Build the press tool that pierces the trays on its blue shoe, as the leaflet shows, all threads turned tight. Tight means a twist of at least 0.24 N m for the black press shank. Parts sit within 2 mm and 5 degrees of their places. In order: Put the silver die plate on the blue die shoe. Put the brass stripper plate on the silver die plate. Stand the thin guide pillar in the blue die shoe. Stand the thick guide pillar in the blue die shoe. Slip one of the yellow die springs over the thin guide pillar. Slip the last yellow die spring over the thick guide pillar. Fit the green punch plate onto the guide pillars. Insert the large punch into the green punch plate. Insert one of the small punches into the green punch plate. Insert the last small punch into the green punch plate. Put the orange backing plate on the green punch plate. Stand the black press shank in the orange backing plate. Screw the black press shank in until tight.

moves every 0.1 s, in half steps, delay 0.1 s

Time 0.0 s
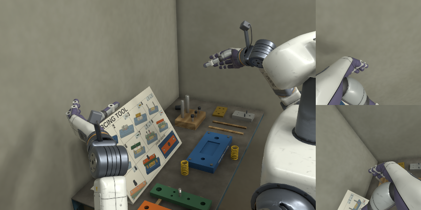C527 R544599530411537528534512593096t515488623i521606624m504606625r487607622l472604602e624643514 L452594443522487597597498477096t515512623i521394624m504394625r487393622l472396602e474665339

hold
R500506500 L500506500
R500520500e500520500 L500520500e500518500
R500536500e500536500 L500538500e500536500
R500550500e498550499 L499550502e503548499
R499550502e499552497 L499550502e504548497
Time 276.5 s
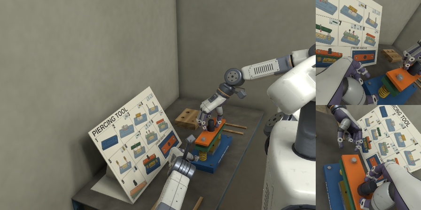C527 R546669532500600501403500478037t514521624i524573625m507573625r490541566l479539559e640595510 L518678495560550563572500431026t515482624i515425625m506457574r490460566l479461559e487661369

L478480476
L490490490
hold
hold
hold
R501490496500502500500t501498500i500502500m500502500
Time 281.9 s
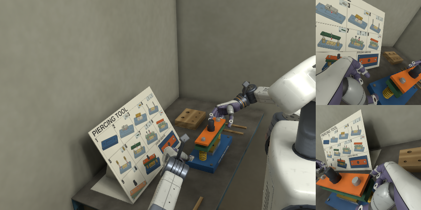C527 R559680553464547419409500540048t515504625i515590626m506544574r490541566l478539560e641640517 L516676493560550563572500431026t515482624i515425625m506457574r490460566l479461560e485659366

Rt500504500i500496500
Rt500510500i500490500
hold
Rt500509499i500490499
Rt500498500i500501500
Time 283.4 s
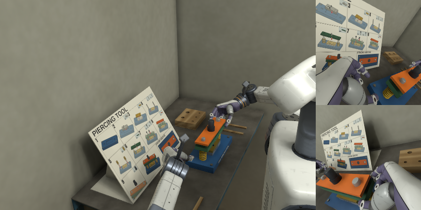C527 R559680553464547419409500540030t515517624i515580625m506544566r490540559l479541553e641640517 L516676493560550563572500431026t515482624i515425625m506457574r490460566l479461560e485659366

Rt501521496i503475495m500500497l500500498
R500500500t500519496i502477495m500501498l500501498
R499500501m500501498r499501499e499508499
R496500502t501520496i502476495e497512500
R494500503t501524495i502474495r499501499e497514500
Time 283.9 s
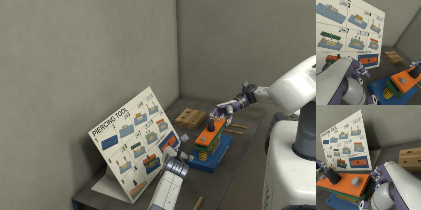C527 R559680553464547419409500540031t515516624i515579625m506545563r490542556l478542551e641641517 L516676493560550563572500431026t515482624i515425625m506457574r490460566l479461560e485659366

R494500503t501526494i503474494r500501499e497512500
hold
Rt501526495i503475495
hold
R499500501
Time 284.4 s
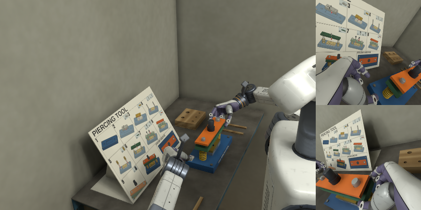C527 R558680553465547419408500540032t515515624i516578625m506545562r490543556l478542551e641642517 L516676493560550563572500431026t515482624i515425625m506457574r490460566l479461560e485659366

Rt501525495i502477495
hold
R499500501t501523495i502478495e501510496
Re500516497
R499500501t501523496
Rt501525495
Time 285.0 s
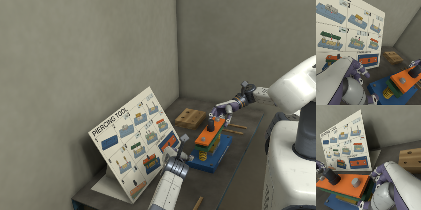C527 R558680554465547419408500540032t515515624i515578625m506545562r490543556l478542551e641644517 L516676493560550563572500431026t515482624i515425625m506457574r490460566l479461560e485659366

hold
hold
R499500501e499510499
Re498518496
hold
R499500501e499512499
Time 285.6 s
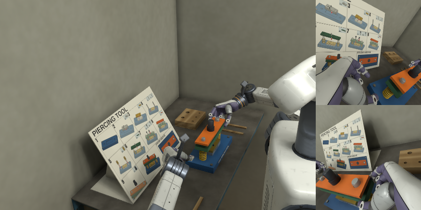C527 R558680554465547419408500540032t515515624i515578625m506545562r490543556l478542551e640647516 L516676493560550563572500431026t515482624i515425625m506457574r490460566l479461560e485659366

Re500512497
hold
hold
hold
R501500499t501513499i501488499
R504500498t501500500i500499500e503510494
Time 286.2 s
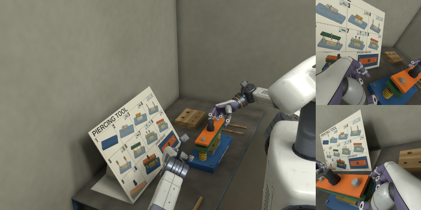C527 R557680554465547419408500540032t515515624i515578625m506545562r490543556l478542551e640648516 L516676493560550563572500431026t515482624i515425625m506457574r490460566l479461560e485659366

Rt500498500i500502500e503512494
Rt500495500i500503500
Rt500489500i500509500m500499503r500499502l500499501
Ri500511500m500499506r500497503l501497503
Rt500494500i500507500m500500507r500498506l500499504
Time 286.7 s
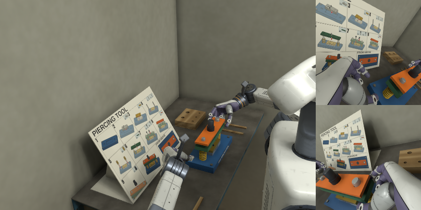C527 R558680553465547419409500540046t515505624i515588626m506544565r490541557l478541552e641650516 L516676493560550563572500431026t515482624i515425625m506457574r490460566l479461560e485659366

Rt500499500i500501500m500500506r500499504l500499503
Rm500500505r500500503l500501504
Rm500499504r500500502l501499504
Rr500500502l501499504
R503498506m500500502r500500502
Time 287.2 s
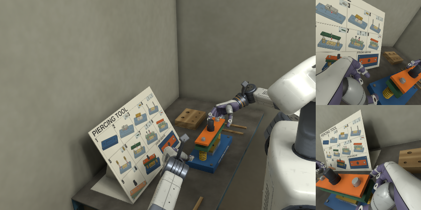C527 R558680553464547419409500540048t515504624i515590626m506543573r490540563l479539559e641650515 L516676493560550563572500431026t515482624i515425625m506457574r490460566l479461560e485659366

R507492513r500500502
R513482529r500500502
R521474545r500500502
R521472548
R516478538
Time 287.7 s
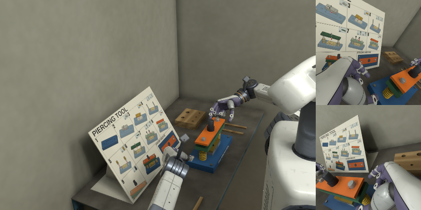C527 R562674562464547419409500541048t515504624i515590626m506544574r490540566l479539559e637647519 L516676493560550563572500431026t515482624i515425625m506457574r490460566l479461560e485659366

R510484524501500499500
R509490514506498497500
R507490513514496494500
R510486518522492491500
R513480521528490488500
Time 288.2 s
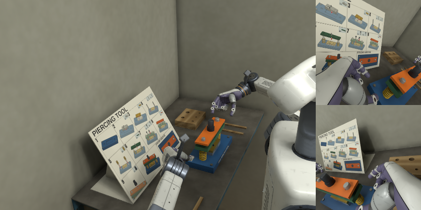C527 R565672567469556423408500538048t515504624i515590626m506544574r490540566l479539559e634644522 L516676493560550563572500431026t515482624i515425625m506457574r490460566l479461560e485659366

R515478522532490487500
R515478525534490488500
R515478525534488488500
R518480525534488488500
R516480524535488489500
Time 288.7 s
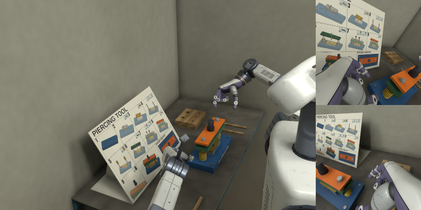C527 R569667574483579441404501529048t515504624i515590626m506544574r490540566l479539559e633639523 L516676493560550563572500431026t515482624i515425625m506457574r490460566l479461560e485659366

R516480524535490492500
R516480524534490491500
R516480524535488492500
R515480522535488492500
R516480524535490492500
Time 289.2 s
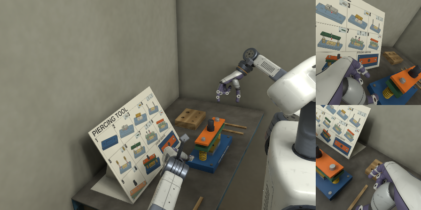C527 R574662581494594467402500520048t515504624i515590626m506544574r490540566l479539559e633636523 L516676493560550563572500431026t515482624i515425625m506457574r490460566l479461560e485659366

R516480524534490494500
R517482522535488495500
R517482522535488495500
R519482524535490495500
R519482524537490496500
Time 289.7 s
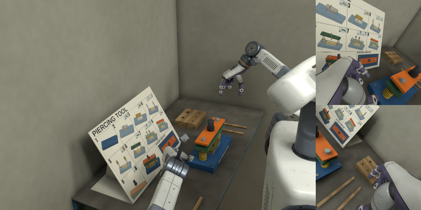C527 R579658588501600497401501510048t515504624i515590626m506544574r490540566l479539559e636636522 L516676493560550563572500431026t515482624i515425625m506457574r490460566l479461560e485659366

R517484522535488498500
R517484522535488498500e515512487
R517484522535490498500e514516488
R516484521534490499500
R516488518528492499500
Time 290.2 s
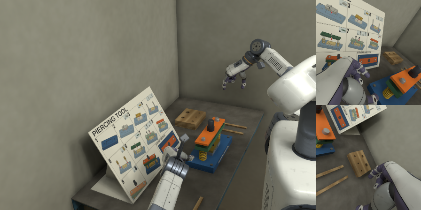C527 R583653595501596529400501501048t515504624i515590626m506544574r490540566l479539559e640638518 L516676493560550562572500431026t515482624i515425625m506457574r490460566l479461560e485659366

R510492513520494500500
R506496506510496501500
R503498503504498501500
hold
hold
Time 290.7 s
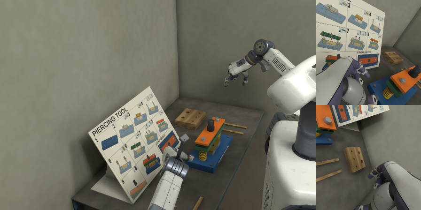C527 R585652597500592538400501498048t515504624i515590626m506544574r490540566l479539559e642639517 L516676493560550563572500431026t515482624i515425625m506457574r490460566l479461560e485659366

hold
hold
hold
hold
hold
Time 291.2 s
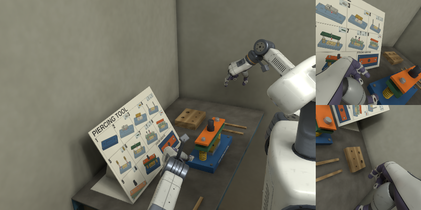C527 R585652597500593538400501498048t515504624i515590626m506544574r490540566l479539559e642639517 L516676493560550563572500431026t515482624i515425625m506457574r490460566l479461560e485659366

hold
hold
hold
hold
hold
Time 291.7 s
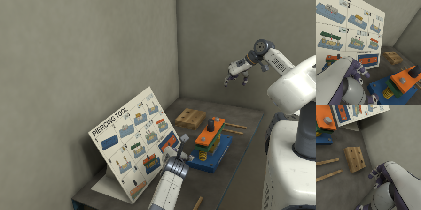C527 R585652597500593538400501498048t515504624i515590626m506544574r490540566l479539559e642639517 L516676493560550563572500431026t515482624i515425625m506457574r490460566l479461560e485659366

done
